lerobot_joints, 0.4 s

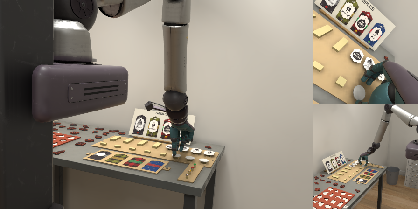R joints 20 68 8 96 -15 -21 -5, 592 -80 32, 2 0 -100, 100 1 2, 40, tips 15 20 125, 24 75 126, 7 75 125, -10 40 66, -21 39 59. Torso joints 832. Base. Camera -393 -373 348, 92 36 -15, 37 -93 6
{"j1.pos": 19.7, "j2.pos": 68.5, "j3.pos": 7.9, "j4.pos": 95.6, "j5.pos": -14.6, "j6.pos": -20.9, "j7.pos": -4.6, "grip.pos": 41, "thumb_x.pos": 15.3, "thumb_y.pos": 19.9, "thumb_z.pos": 124.8, "index_x.pos": 23.8, "index_y.pos": 74.5, "index_z.pos": 125.8, "middle_x.pos": 6.6, "middle_y.pos": 74.6, "middle_z.pos": 125.4, "ring_x.pos": -9.5, "ring_y.pos": 40.1, "ring_z.pos": 65.9, "little_x.pos": -21.1, "little_y.pos": 38.7, "little_z.pos": 59.2, "t1.pos": 832.4, "forward.pos": 0.0, "left.pos": 0.0, "turn_left.pos": 0.0}

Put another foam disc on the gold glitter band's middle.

{"j1.pos": 19.7, "j2.pos": 69.4, "j3.pos": 7.8, "j4.pos": 95.0, "j5.pos": -14.5, "j6.pos": -21.3, "j7.pos": -4.6, "grip.pos": 42, "thumb_x.pos": 15.5, "thumb_y.pos": 20.3, "thumb_z.pos": 124.7, "index_x.pos": 23.7, "index_y.pos": 74.0, "index_z.pos": 125.2, "middle_x.pos": 6.6, "middle_y.pos": 74.7, "middle_z.pos": 125.3, "ring_x.pos": -9.5, "ring_y.pos": 40.0, "ring_z.pos": 65.9, "little_x.pos": -20.7, "little_y.pos": 38.6, "little_z.pos": 59.1, "t1.pos": 832.4, "forward.pos": 0.0, "left.pos": 0.1, "turn_left.pos": 0.0}
